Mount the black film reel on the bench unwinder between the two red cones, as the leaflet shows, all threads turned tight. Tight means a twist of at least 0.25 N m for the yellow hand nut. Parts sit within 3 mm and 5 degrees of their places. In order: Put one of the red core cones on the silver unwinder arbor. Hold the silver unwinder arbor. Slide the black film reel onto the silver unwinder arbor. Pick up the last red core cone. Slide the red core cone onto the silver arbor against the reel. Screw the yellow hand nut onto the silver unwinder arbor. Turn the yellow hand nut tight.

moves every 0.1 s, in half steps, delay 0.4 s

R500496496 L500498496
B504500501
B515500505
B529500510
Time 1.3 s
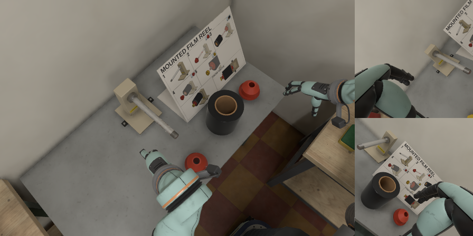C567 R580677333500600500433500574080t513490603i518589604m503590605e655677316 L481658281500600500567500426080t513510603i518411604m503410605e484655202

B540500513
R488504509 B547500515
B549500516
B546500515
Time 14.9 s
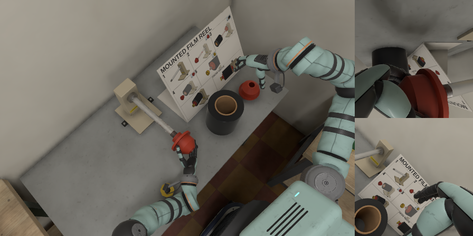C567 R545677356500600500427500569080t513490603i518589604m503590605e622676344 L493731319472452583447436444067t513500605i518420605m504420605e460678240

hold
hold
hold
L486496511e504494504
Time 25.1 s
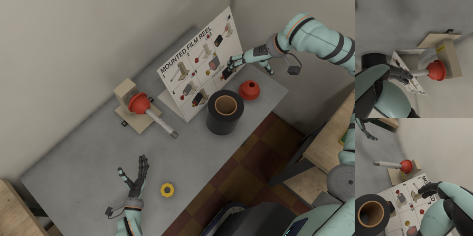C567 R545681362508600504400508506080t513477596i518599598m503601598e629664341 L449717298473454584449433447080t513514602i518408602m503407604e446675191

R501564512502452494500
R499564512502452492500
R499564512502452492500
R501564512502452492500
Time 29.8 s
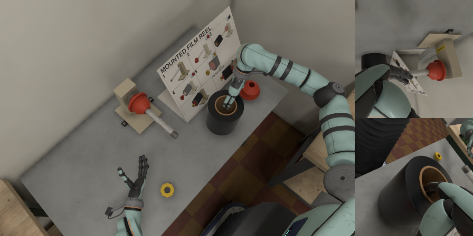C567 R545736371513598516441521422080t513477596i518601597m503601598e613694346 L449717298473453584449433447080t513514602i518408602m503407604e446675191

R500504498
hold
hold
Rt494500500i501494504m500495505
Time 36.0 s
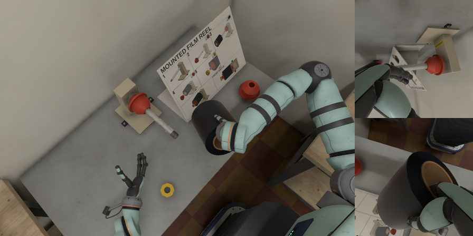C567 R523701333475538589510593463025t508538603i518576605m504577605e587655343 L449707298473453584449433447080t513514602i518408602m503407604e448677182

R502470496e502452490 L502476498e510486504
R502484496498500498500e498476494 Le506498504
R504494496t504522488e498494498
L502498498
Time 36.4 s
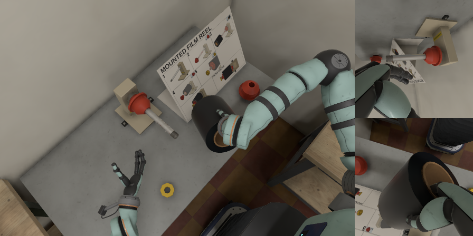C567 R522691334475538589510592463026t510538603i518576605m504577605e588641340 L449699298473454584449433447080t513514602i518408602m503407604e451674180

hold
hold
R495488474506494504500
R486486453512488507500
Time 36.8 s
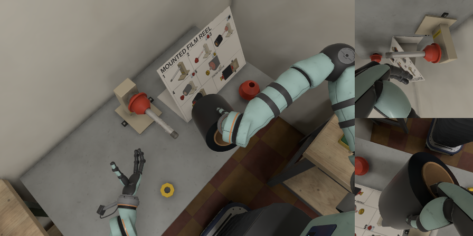C567 R522690334476539589511592462026t509538603i518576605m504577605e588638340 L449697298473453584449433447080t513514602i518408602m503407604e452674180

R477486435518482509500
R470484423523478513500
R468486417525478513500
R470490419525478513500
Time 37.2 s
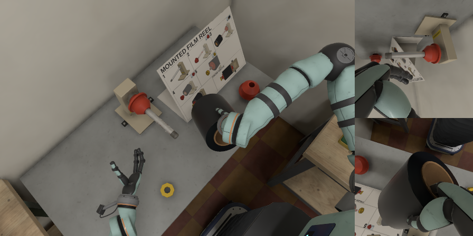C567 R520690330471534589510594467025t508539602i518576605m504577605e585637339 L449697298473454584449433447080t513514602i518408602m503407604e452674180

R475500429525476513500
R481514439525476515500
R492538454523476515500
R505560470523476515500t504520489e459564484
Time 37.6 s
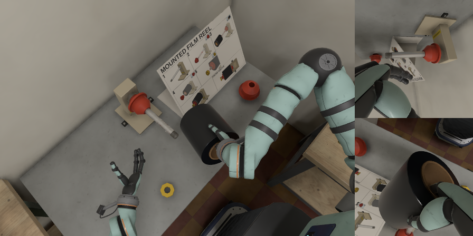C567 R512688313454514588505599487026t508539602i518577605m504578605e569634331 L448697298473453584449433447080t513514602i518408602m503407604e452674180

R515576487519478515500
R520582499517480513500
R520568503515484511500
R518550501510488510500
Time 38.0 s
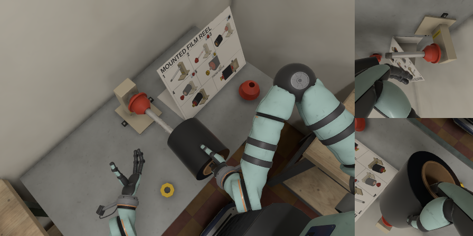C567 R508695303440495580496600503026t508539602i518577605m504578605e557641324 L448697298473453584449433447080t513514602i518408602m503407604e451675179

R512524499
R506502500502498502500
hold
R502492500
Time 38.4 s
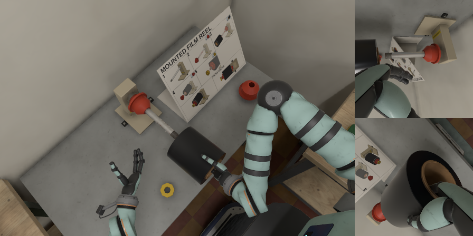C567 R511712302430481569486598513026t508539602i518577605m504578605e554657324 L448697298473454584449433447080t513514602i518408602m503407604e451675179

R500492500
R490490508504506504500
R479488521504512506500
R462486536504512506500
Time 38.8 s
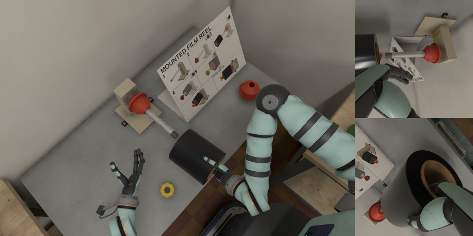C567 R512714302429480568485598513026t508539602i518577605m504578605e555658325 L448697298473453584449433447080t513514602i518408602m503407604e451675179

R448486549504508504500t503520489i500476498m500484499
R443488557504504504500
R441488559t508522488i499477499e504478500
R441488559e500478496
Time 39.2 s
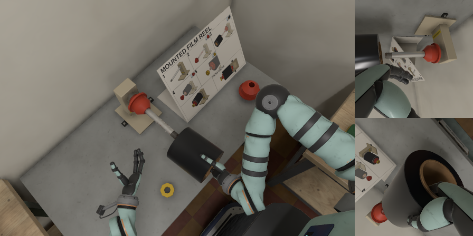C567 R508714306433479571485598515026t508539602i518577605m504578605e555657324 L448697298473453584449433447080t513514602i518408602m503407604e451675179

R441488559e500484498
R441490559e498494498
R443488557e496496496
R454488546e494500494
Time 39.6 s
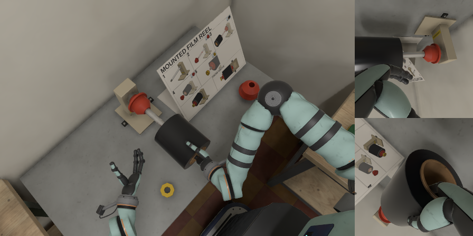C567 R492713320436477573485597517026t509539602i518577605m505578605e555652325 L448697298473453584449433447080t513514602i518408602m503407604e452674180

R468488536e494502494
R485488519
hold
hold
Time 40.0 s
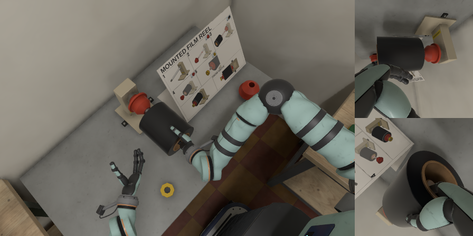C567 R480713331436477573485597517026t511540602i517578605m504578605e554651324 L448697298473454584449433447080t513514602i518408602m503407604e451674179

hold
R502490500
R498490504
R496492506
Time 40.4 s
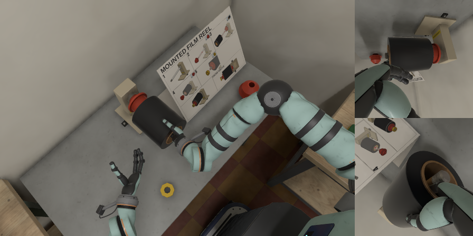C567 R477713335436478573485597516026t511539602i517578605m504578605e554651323 L448697298473453584449433447080t513514602i518408602m503407604e451674179

R496492506
R498492506 L506494498
R498492508504500504500
R496492508
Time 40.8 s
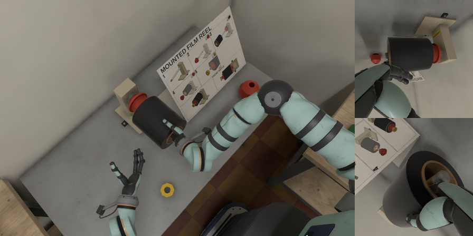C567 R476713336436478573485597516026t511540602i517578605m504578605e554651323 L448697298473453584449433447080t513514602i518408602m503407604e451674179

R496492508
R496492510504502504500
R496492510
R494494508
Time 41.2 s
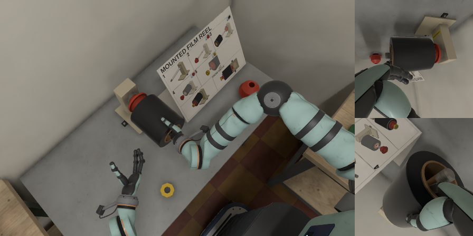C567 R475713337436477573485597517026t511539602i517578605m504578605e554652323 L448697298473453584449433447080t513514602i518408602m503407604e451674179

R494492510
R496492510
R496492510
R496492508
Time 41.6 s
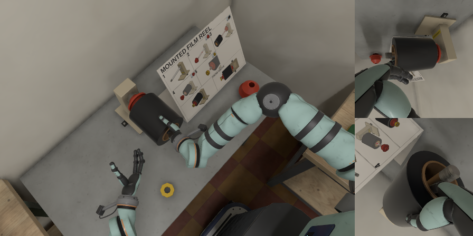C567 R473713339436477574485597517026t511539603i517578605m504578605e553652322 L448697298473453584449433447080t513514602i518408602m503407604e451674179

R496492510
R494492510
R494492508
R496492508
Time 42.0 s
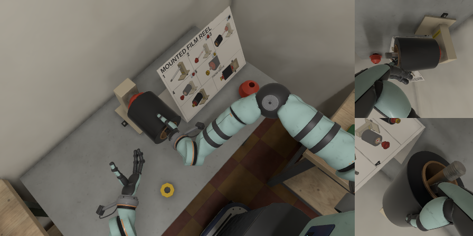C567 R471713340436477574485597517026t511539603i517578605m504578605e553653322 L448697298473453584449433447080t513514602i518408602m503407604e451674179

hold
hold
hold
Rt499494502i500500501m500499500
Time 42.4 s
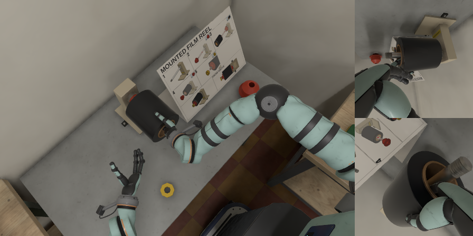C567 R469713342436477574485597517026t511539603i517578605m504578605e552653322 L448697298473453584449433447080t513514602i518408602m503407604e451674179

Rt498482503i500500501
Rt497478503i500499500
R502498502t497478502m500497500
Rt497479499
Rt497480498
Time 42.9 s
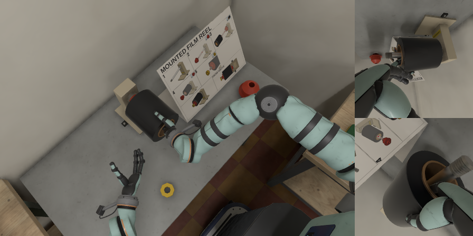C567 R469713342436477574485597517029t511538603i517580605m504579605e552653322 L448697298473453584449433447080t513514602i518408602m503407604e451674180

hold
R504498504
hold
hold
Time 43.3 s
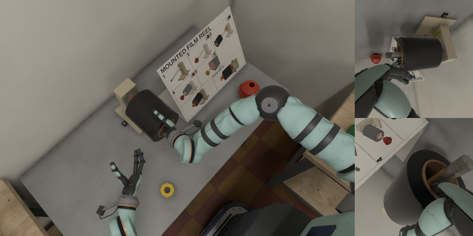C567 R469713342437476573484597518057t507512605i517582604m504582605e552654322 L449697298473453584449433447080t513514602i518408602m503407604e451674180

R508500510492500510500
R513502515481500519500
R519504521473500527500
R525506525466500534500m501495500e542510536
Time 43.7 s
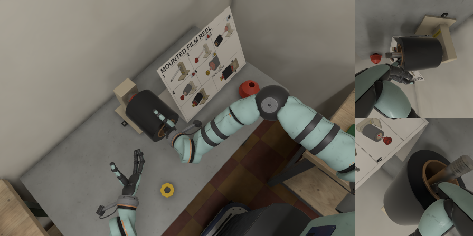C567 R469713342437476573484597518068t505501604i517582604m504582605e552654322 L448697298473453584449433447080t513514602i518408602m503407604e451674180

R527510529464498536500i500498500e548516538
R527514529464498536500e554524537
R527518529464500538500i500499500m502495500
R525520527464500536500m502494500
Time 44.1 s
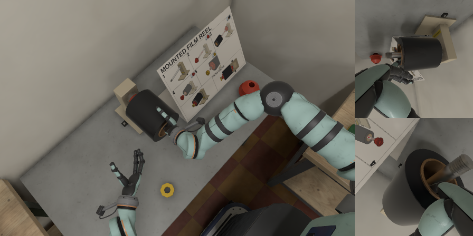C567 R472713345440479577468595501068t505501604i517581605m503582605e559655328 L448697298473453584449433447080t513514602i518408602m503407604e451674180

R525524525464500536500i500498501m502497501
R523528523464500536500
R521532523464498536500
R517534519464498536500e542562504
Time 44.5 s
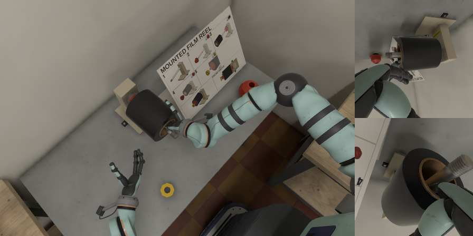C567 R477717350445488583441575471067t505501604i517580605m502581604e571661336 L449697297473453584449433447080t513514602i518408602m503407604e451674180

R515536515464500536500i501500500e536564498
R514534509466500534500
R526528495475500523500
R537518478487500515500i500499500
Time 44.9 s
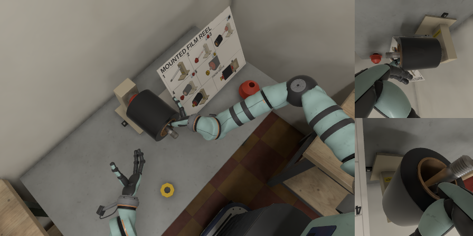C567 R480723354447498585424544453067t505501604i517579605m502581605e582674339 L449697298473453584449433447080t513514602i518408602m503407604e451674180

R544510464494498506500i500497500m501496499
R548504458m500496499
R548500456500500500500i500498500
R544500458
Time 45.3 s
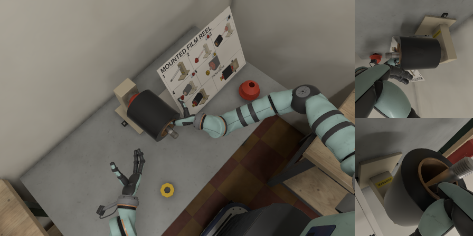C567 R484729354447504585417519447068t505501604i517581605m504582606e591685338 L448697298473454584449433447080t513514602i518408602m503407604e451674180

R536500466e520502501
R527498475
R513498487t500501500
Rt501503500
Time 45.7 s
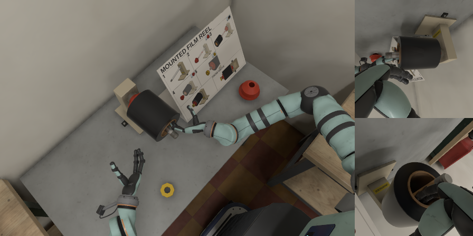C567 R494730345446505584417518447066t505501604i517579605m503580605e599686339 L449697298473453584449433447080t513514602i518408602m503407604e451674179

Rt501504500
Rt501504500
Rt501503500
hold
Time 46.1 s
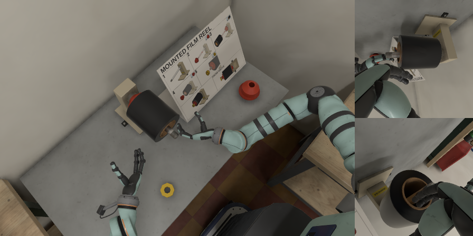C567 R498730342446505584417518446064t506502604i517579605m504578605e601686339 L449697298473453584449433447080t513514602i518408602m503407604e451674180

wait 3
Rt503498500i500499500
Rt504498500
Rt505492501i500504501m500505501
Rt504491501i500509500m500510500
Rt503488499i500514496m500515498
Rt501483495i500516493m500516495
Rt502482492i500516491m500520489
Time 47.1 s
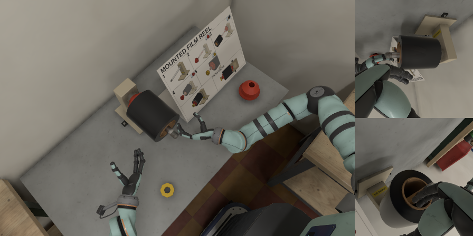C567 R497730342446505584417518446061t509504604i517578605m504578605e601686339 L449697298473453584449433447080t513514602i518408602m503407604e451674180

Rt500481490i500518488m500522485
Rt498484488m500521485
R500498490498500500500t499493496i500496503m500505500
R514500495494502498500t500506504i500490507m500503502
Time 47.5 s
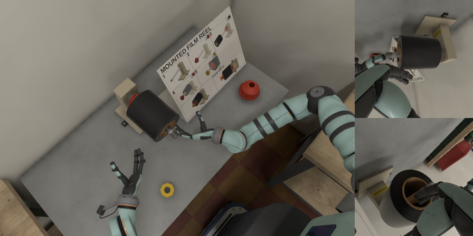C567 R498730342447504584417518447080t513488602i517594601m503590604e601686339 L449697298473453584449433447080t513514602i518408602m503407604e451674180

R532502506490504496500t501511507i500487508
R558506531484510497500m500495503
R575508550478514497500t500505503i500499501m500499500e558474507
R581508558476514497500t500501500i500496502m500496501e560466507
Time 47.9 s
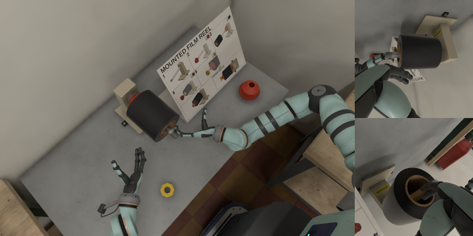C567 R499730344447506585417517447080t512472593i517605595m503600598e602686339 L449697299473454584449433447080t513514602i518408602m503407604e451674180

R583510558476514497500t500496498i500499501m500497502e560466503
R579510554476514497500t500501500
R577508554476514495500t500504502i500498501m501500500
R577508554476516495500t500516505i500490503m500496500
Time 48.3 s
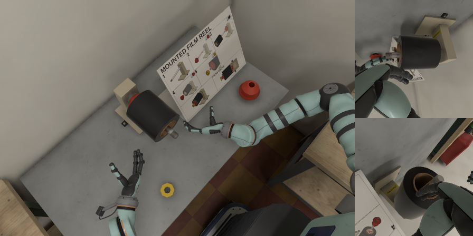C567 R514733353455521587413511452080t513482600i517595601m503598600e615681341 L449697298473453584449433447080t513514602i518408602m503407604e451674180

R579508554476516495500t500502501i501501500m500499500
R579508554476514497500t500505501i500496501m500496501
R579508556476514497500t500494498i500506498m500501501e540470490
R579508556476514495500t500496499e534470490
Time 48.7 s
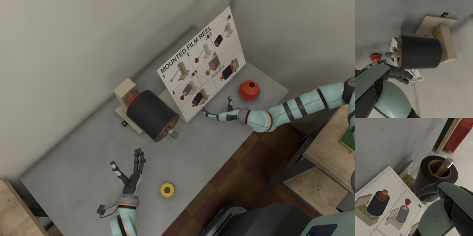C567 R530736364464537586409506460080t513483600i517593602m503595602e628673340 L449697298473453584449433447080t513514602i518408602m503407604e451674180

R579510554476514495500m500502500e528474491
R579508554476514495500e527484489
R573510553478514497500e523498489
R552520536486510499500e516514491
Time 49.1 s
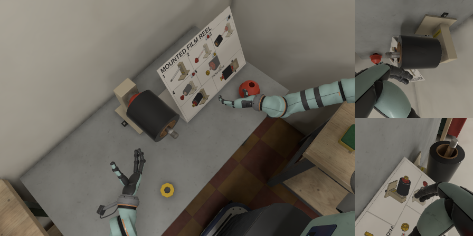C567 R550739378476556579404501470080t513486601i517593602m503594603e638667337 L449697298473453584449433447080t513514602i518408602m503407604e451674180

R529526519492506498500e504528496
R512516507
hold
hold
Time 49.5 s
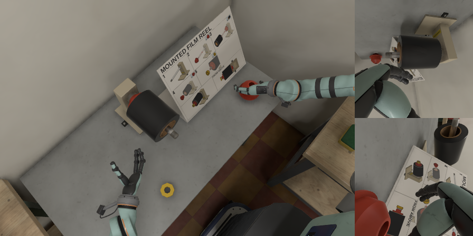C567 R564742388484568572402500479080t513484601i517594602m503594603e643666335 L449697298473453584449433447080t513514602i518408602m503407604e451674180

hold
hold
Rt500501500i500499500
R500500498t500502501i500498501
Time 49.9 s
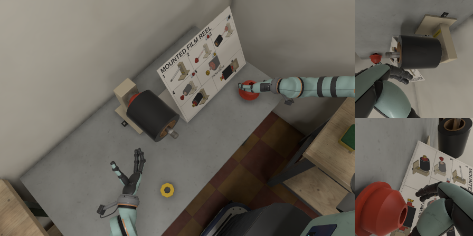C567 R567746390486569570402500481080t513484601i517594602m503594603e644668334 L449697298473453584449433447080t513514602i518408602m503407604e451674180

R500504498t500509503i500494502m500497501
R502508498t500502501i500498501
R502508498t500507502i500496501
R502508498t500515503i500491503m500495501
R502508498t500501500i501500500m500500501
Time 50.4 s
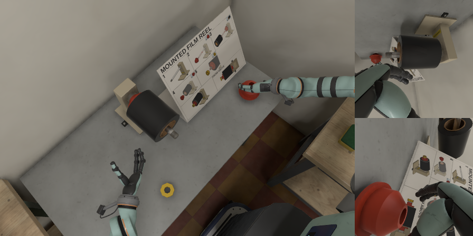C567 R567746390486569571402500481080t513485601i517593602m503594603e644669334 L449697298473453584449433447080t513514602i518408602m503407604e451674180

R500508498t500507502i500495502m500496502
R500506498t500490497i500506498m500502500
R502506498t500492498
R502508498
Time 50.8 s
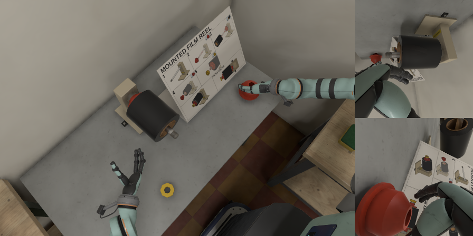C567 R567749390486569571402500481079t513497604i517586604m503590604e644672334 L449697298473453584449433447080t513514602i518408602m503407604e451674180

R502508498
R500508498i500501500
R500508498
R502508498
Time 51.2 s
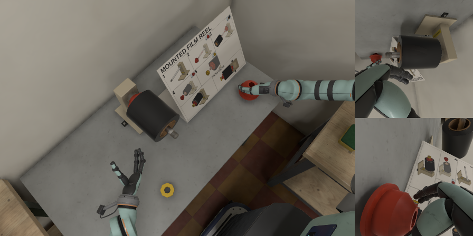C567 R567751390486569571402500480080t513490603i518590603m503591604e644675333 L449697298473453584449433447080t513514602i518408602m503407604e451674180

R502508496
R502506498
R502506498
R502508498
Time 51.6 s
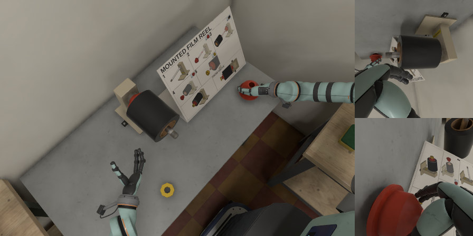C567 R567754390486569571402500481080t513488602i518592603m503592604e644678333 L449697298473453584449433447080t513514602i518408602m503407604e451674180

R500508498502502498500
R500504498
R502498498500500500500
R502498498
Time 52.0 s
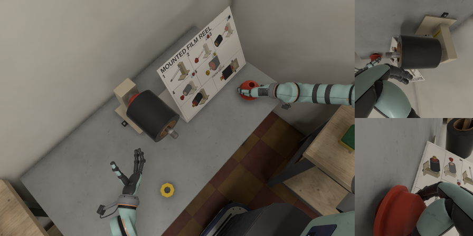C567 R567757390486569571402500481080t513488602i518592603m503592604e644681332 L449697298473453584449433447080t513514602i518408602m503407604e451674180

hold
Ri500499500
Rt500505502i500494502m500494501
Rt500510502i500489502m500489501
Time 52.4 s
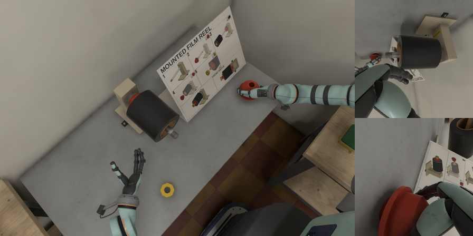C567 R567758390487569571402500481080t513488602i518592603m503592604e643681332 L449697298473453584449433447080t513514602i518408602m503407604e451674180

Rt500510502m500489501
Rt500508501i500492501m500489501
Rt500509500i500499500m500488500
Rt500502500i500498500m500499500
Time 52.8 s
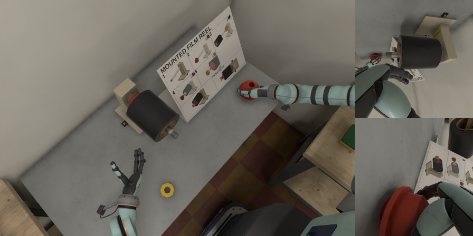C567 R567758390487569571402500481080t513491603i517586605m503587605e643681332 L449697298473453584449433447080t513514602i518408602m503407604e451674180

Rt500515501i500490501m500498500
Rt500526501i500482501m500494500
Rt501535498i500478500m500489499
hold
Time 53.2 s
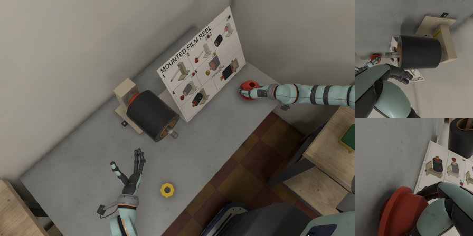C567 R567758390487569571402500481071t513497604i518581605m503579605e643681332 L449697298473453584449433447080t513514602i518408602m503407604e451674180

Ri499477500m500488499
R500496498
hold
hold
